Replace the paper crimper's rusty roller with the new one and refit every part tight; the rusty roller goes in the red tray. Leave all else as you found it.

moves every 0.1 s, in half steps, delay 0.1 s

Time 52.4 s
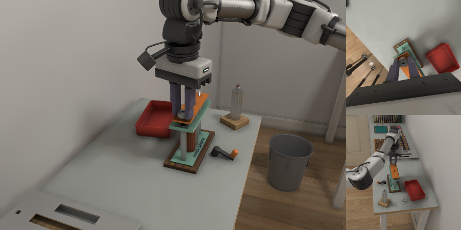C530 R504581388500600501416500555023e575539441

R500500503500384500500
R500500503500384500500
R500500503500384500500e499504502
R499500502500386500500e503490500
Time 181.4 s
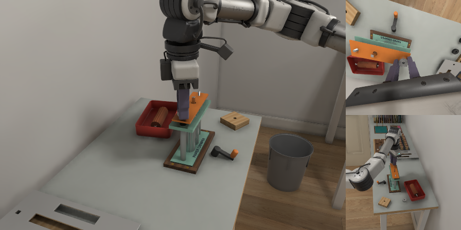C530 R504580388500600501500501400023e575540441

R500502500500616500500
R500502500500618500500
R500502500500618500500
R500502500500618500500
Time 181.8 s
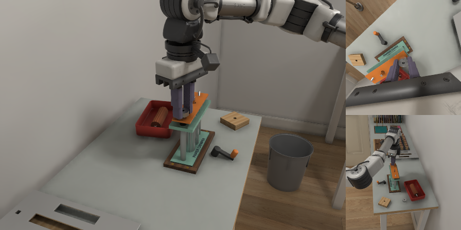C530 R504580388500600501425500434023e576536441

R499502502500616500500
R499502502500616500500
R499502502500618500500
R498502499500618500500
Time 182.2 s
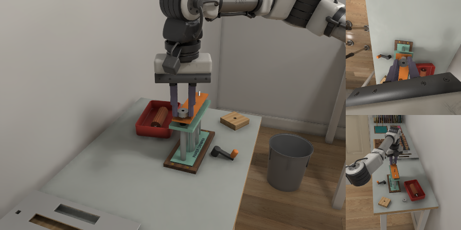C530 R504580388500600501401500513023e577532440

R498502499500618500500
R499502502500618500500e500500500
R499500502500618500500
R499500502500618500500e500498500
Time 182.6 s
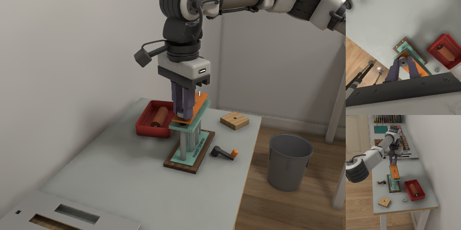C530 R504580388500600501446499584023e578528439

R499500502500618500500e499506502
R499500502500616500500
R499500502500616500500e500504503
R499500502500618500500e499508504
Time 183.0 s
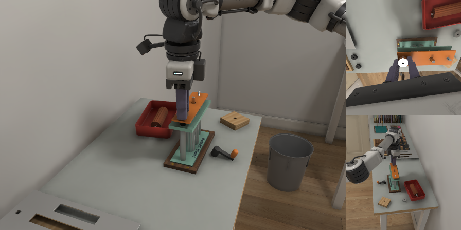C530 R504580388500600501528499596023e578528439

R499500502500618500500
R500500503500618500500e502500501
R500500503500618500500e502504504
R499500504500618500500
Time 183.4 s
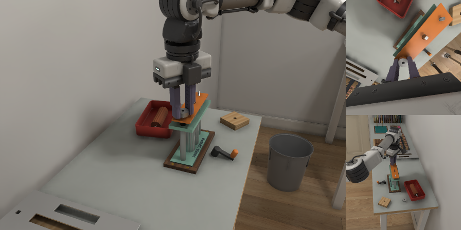C530 R504580388500600500595500532023e578529440

R499500504500618500500
R499500504500610500510e502498501
R499500504500570500500
R499500504500528500500
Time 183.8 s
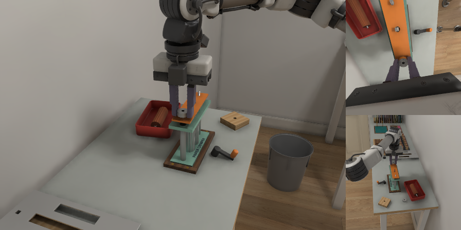C530 R504580388500600500592500461023e579526439

hold
hold
hold
R501500498500490500500
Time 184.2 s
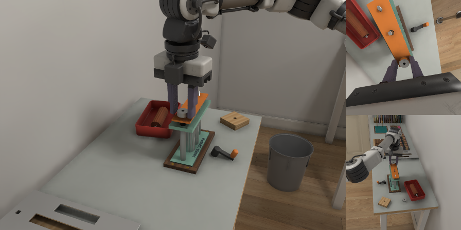C530 R504580389500600500586500450033e579527440

R501500498500452500500
R500500500500410500500
R500500500500388500500e491530506
R500500500500384500500
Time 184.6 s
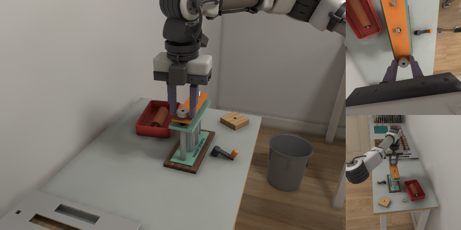C530 R504580389500600500598500481033e578529440

R500502500500384500500
R500502500500386500500
R500500500499384502500
R500500500500384500500
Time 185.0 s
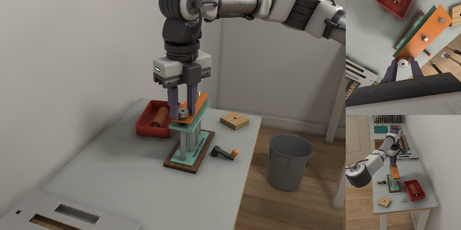C530 R504581389501600500580499561033e577535441

R500500500502384501500
R498500499500384500500
R501500498500384500500
R498500499500384500500e501494498
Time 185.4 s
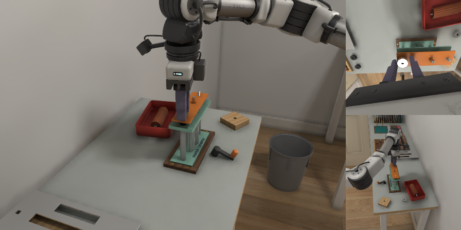C530 R504581389501600501496499600033e575539441

R500500500500384500500
R500500500500384500500
R501500498500384500500e499506502
R501500498500384500500e503490500
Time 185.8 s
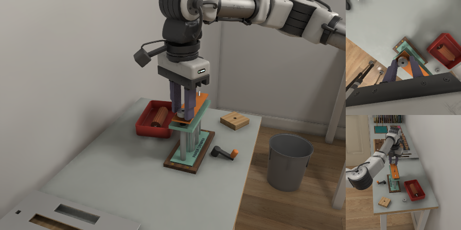C530 R504581389500600501430499571033e575539441

R500500500500384500500
R500500500498384499500
R498500499498384499500
R500500500500384500500e503490500
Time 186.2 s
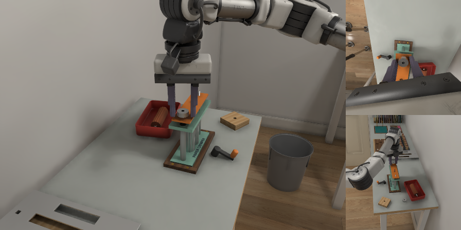C530 R504580388500600501400500495033e575539441

R500500500500384500500
R500500500500384500500
R498502499500384500500e499508502
R500500500500384500500e504488501
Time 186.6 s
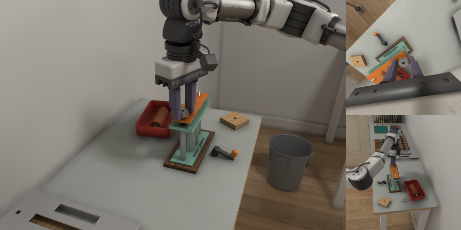C530 R504581388500600501446501416033e575540441

R501498498500384500500
R501500498500392500467
R500502500500432500500
R500500500500474500500
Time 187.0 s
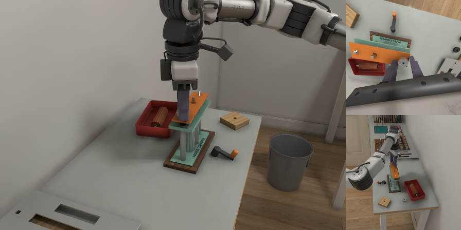C530 R504581388500600501522501402033e575540441

R500498500
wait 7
R500496500
hold
hold
R500496500500548500500
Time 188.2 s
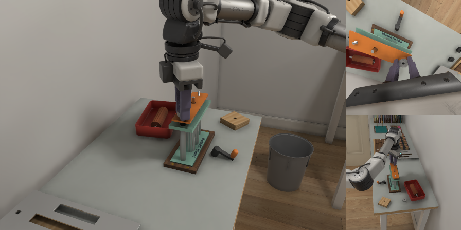C530 R504581388500600501527501404023e575540441

R500496500500594500500
R500496500500614500500e507474497
R500496500500616500500
R500496500500616500500
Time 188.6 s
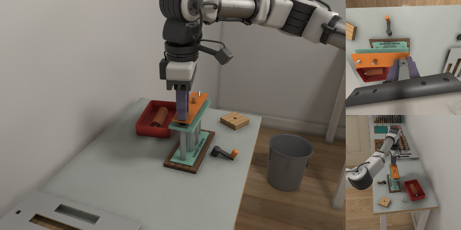C530 R504581388500600501473501404023e576537441

R500496500500616500500
R500496500500616500500
R500496500500616500500
R500496500500616500500
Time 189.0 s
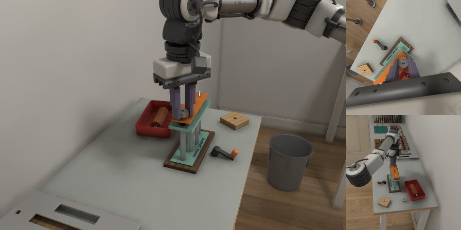C530 R504581388500600501406500466023e577531440

R500496500500616500500
R500496500500616500500e502490497
R500494500500616500500
R500494500500616500500e502490497
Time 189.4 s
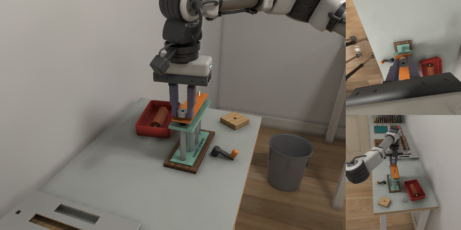C530 R504581388500600501408500538023e578529440

R500494500500616500500e497506500
R500494500500616500500
R500494500500616500500e501494498
R500494500500616500500e499504502
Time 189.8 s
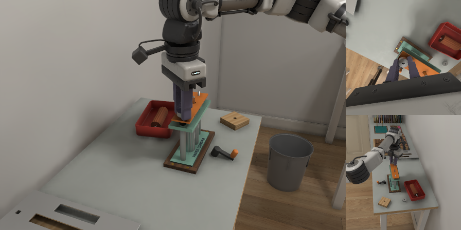C530 R504581389500600501467500594023e578528440

R500494500500616500500
R500494500500616500500e500500500
R502494501500616500500e499504502
R502494501500616500500
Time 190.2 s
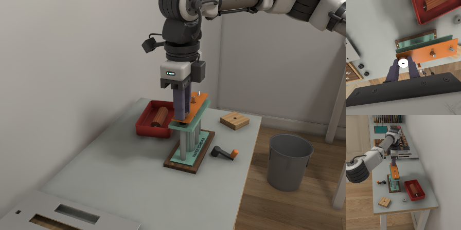C530 R504581389500600500549500587023e578528440

R500494500500618500500e501496498
R500494500500618500500e498500499
R500494500501616498500
R500494500500616500500
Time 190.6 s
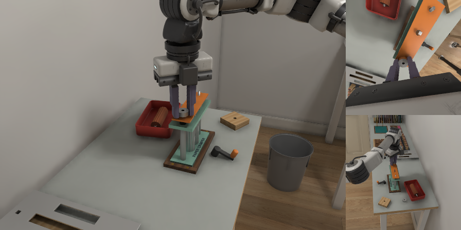C530 R504581389500600500598500520023e579529440

R502494501502608501510e501496498
R499494502502568501500
R499496502500526500500
hold
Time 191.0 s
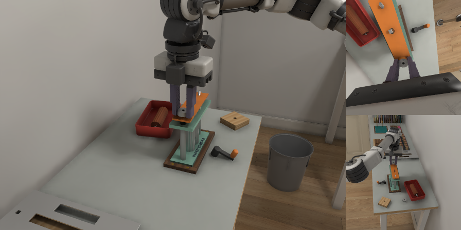C530 R504581389500600500588500452023e579527440

hold
R500502500
R500502500500492500500
R501500498500454500500
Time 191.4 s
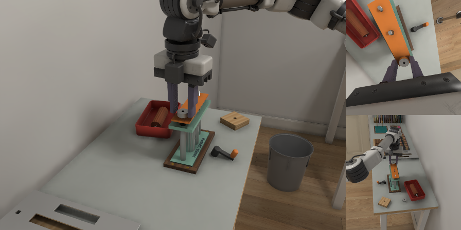C530 R504580389500600500587500450033e579527440

R500500500500410500500
R500500500500388500500
R500502500502384501500e491530506
R501502498500384500500
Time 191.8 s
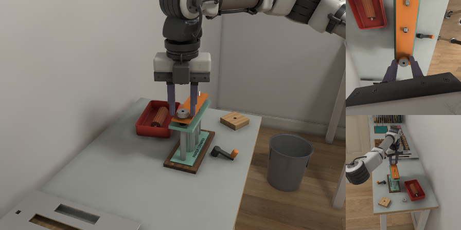C530 R504580389500600500599500512033e578532441

R500500500500384500500
R499500502500384500500
R500500500500384500500
R500500500500384500500
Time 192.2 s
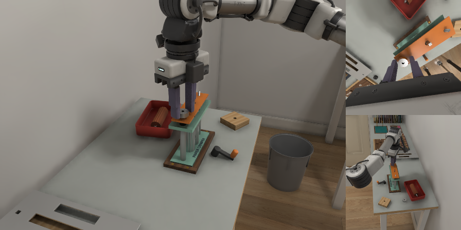C530 R504580389500600500556499583033e576537441

R500500500500384500500
R501500498500384500500
R500500497500384500500e503492500
R498500499500384500500
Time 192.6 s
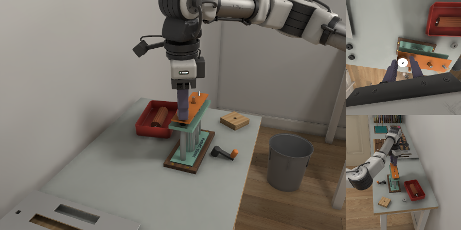C530 R504580389501600501486499599033e575539441

R499500502499386502500
R500500500499384502500e500506503
R500500500500384500500e503490500
R501500498500384500500
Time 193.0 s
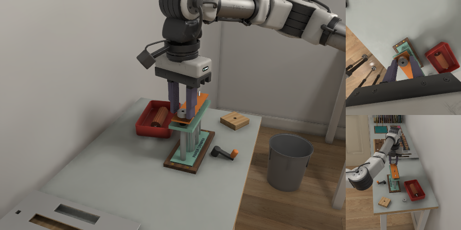C530 R504580389500600501417500555033e575539441

R500500500500384500500
R500500500500384500500e500502500
R501500498500384500500e503490500
R501500498500384500500
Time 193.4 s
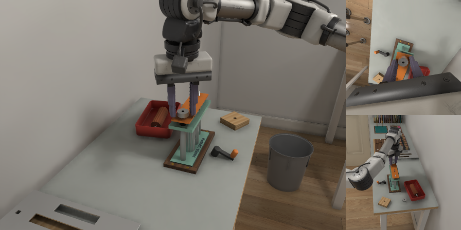C530 R504580388500600501403500474033e575539441

R500500500500384500500
R498502499500384500500e500502500
R500500500500384500500e504484498
R500498500500384500500
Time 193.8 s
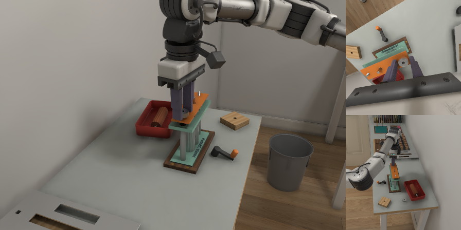C530 R504580388500600501455501411033e575539441

R500500500500392500467
R500500500500432500500
R500500500500474500500
hold
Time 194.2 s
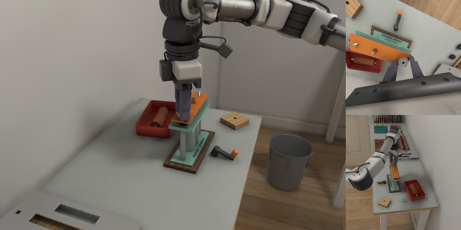C530 R504580388500600501526501403025e575540441

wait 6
R500502500
hold
hold
R500502500500546500500
R500502500500594500500
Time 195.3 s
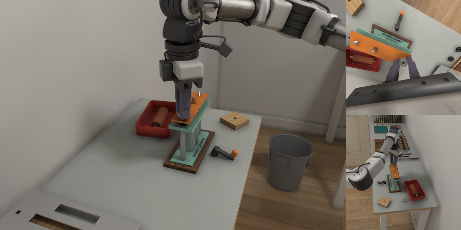C530 R504580388500600501526501404023e575540441

R500502500500614500500
R500502500500616500500
R500502500500616500500
R500502500500616500500
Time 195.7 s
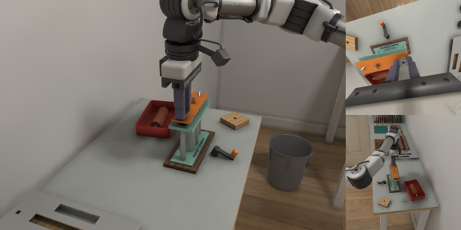C530 R504580388500600501454501411023e576536441

R500502500500616500500
R500502500500616500500
R498502499500616500500
R498502499500616500500
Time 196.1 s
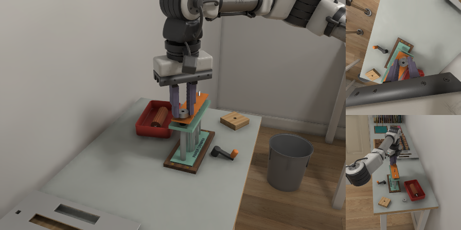C530 R504580388500600501401500486023e578530440

R500502500500616500500
R500502500500616500500e500498500
R500502500500616500500
R500502500500616500500e496510502
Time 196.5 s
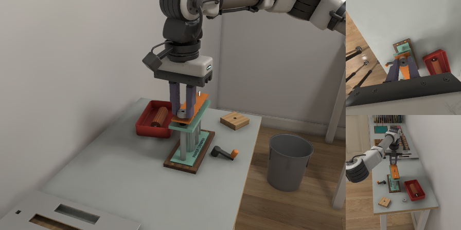C530 R504580388500600501424499565023e578528439

R500502500500616500500
R499502502500616500500e501494498
R499502502500616500500e499506502
R499502502500616500500
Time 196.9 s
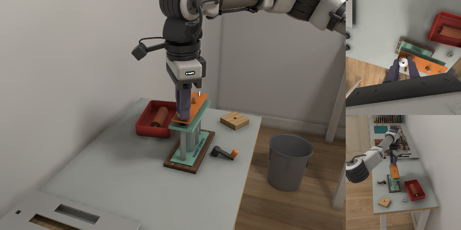C530 R504580388500600501498499600023e578528440

R499502502500616500500e502502501
R499502502500618500500e499510504
R499502502500618500500
R499502502500616500500e502498501
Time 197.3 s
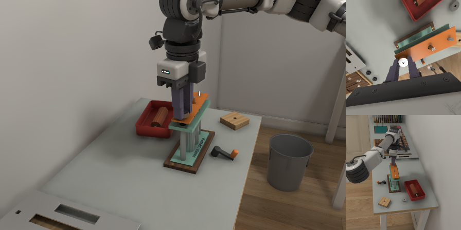C530 R504580388500600501567499575023e578529440

R499502502500616500500e500504503
R499502502500616500500
R500502503500616500500
R500502503500608500510
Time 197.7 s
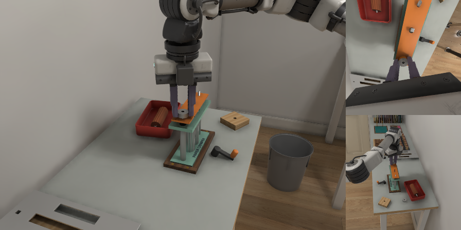C530 R504580388500600501599500489023e579526439

R500502503500570500500
hold
R499500502500504500500
R500498500500492500500
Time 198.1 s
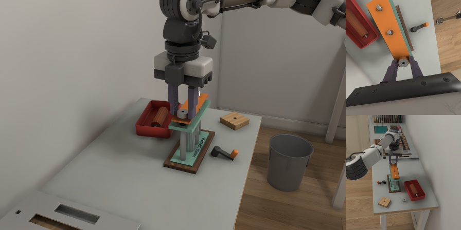C530 R504581389500600501586500450033e580524439

R500498500500452500500
R500500500500410500500
R500502500500390500500
R498502499500386500500
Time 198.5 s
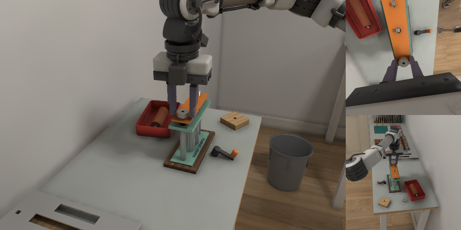C530 R504580389500600500598500481033e579526439

R500502500500384500500e491534509
R500500500499384502500
R500500500500384500500
R500500500500384500500
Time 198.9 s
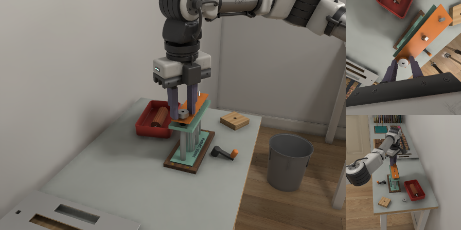C530 R504581389500600500580500560033e577532441

R500500500500384500500
R500502500500384500500
R500500497500384500500
R501500498500384500500
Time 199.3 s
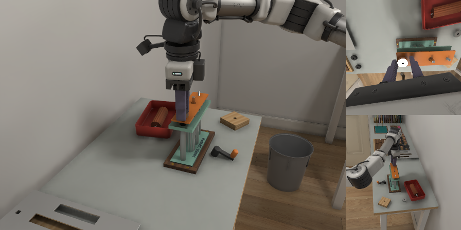C530 R504581389500600501497499600033e576538441

R500500500500384500500
R500500500499384502500e502498501
R498502499500384500500
R500500500500384500500
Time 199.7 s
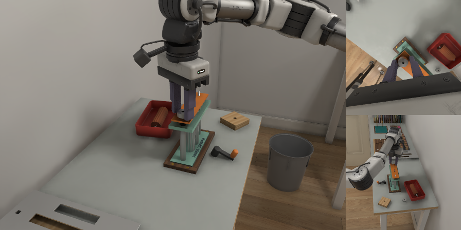C530 R504581388500600501430500572033e575539441

R500500500500384500500e497510500
R500500500500384500500e506484499
R500500500500384500500
R500500500500384500500
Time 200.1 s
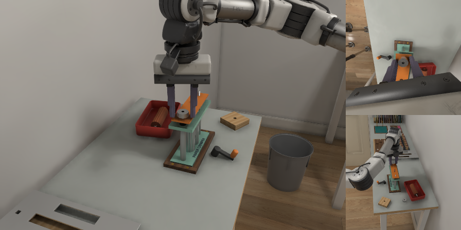C530 R504581388500600501400500495033e575539441

R498500499500384500500
R500500497500384500500e503492500
R501500498500384500500
R502500501500384500500
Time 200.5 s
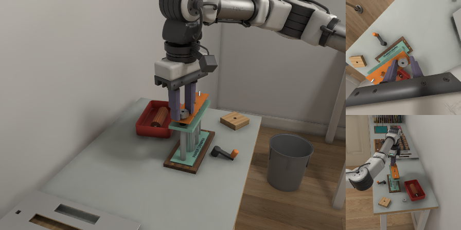C530 R503581388500600501437501422033e575539441

R500500500500384500500
R500502500500392500467
R500500500500432500500
R500500500500474500500
